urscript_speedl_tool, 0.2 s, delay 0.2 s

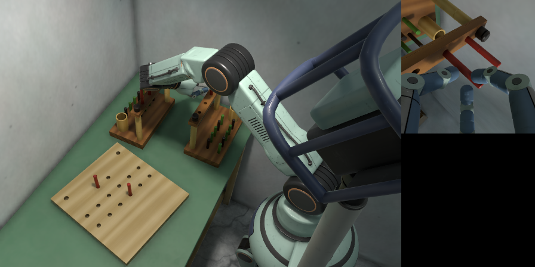R 94 949 975, 77 48 43, 38 -88 29, 18, tips 0 -22 146, 13 6 143, -13 6 143. Camera 1207, 6 78 62, 100 -7 0

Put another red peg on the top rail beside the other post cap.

speedl(in_tool([-0.069, -0.041, -0.140, 0.03, 0.01, -0.03]), a=5)
rq_move(207)
set_thumb([0.000, 0.000, 0.000])
set_index([0.006, 0.006, 0.002])
set_middle([-0.006, 0.003, 0.000])
